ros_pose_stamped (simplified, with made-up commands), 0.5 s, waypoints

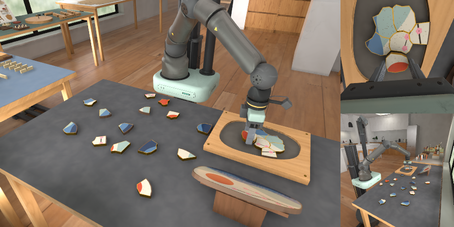R 419 475 825, 0 0 -100, 97 26 0, 56. Base. Camera 1115 514 1339, -74 -37 -56, -46 89 1
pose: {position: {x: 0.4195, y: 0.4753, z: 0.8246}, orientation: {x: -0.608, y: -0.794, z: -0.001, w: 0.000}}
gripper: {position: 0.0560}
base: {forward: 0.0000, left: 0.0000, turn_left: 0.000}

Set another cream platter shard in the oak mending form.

pose: {position: {x: 0.4181, y: 0.4772, z: 0.8149}, orientation: {x: -0.608, y: -0.794, z: -0.001, w: 0.000}}
gripper: {position: 0.0462}
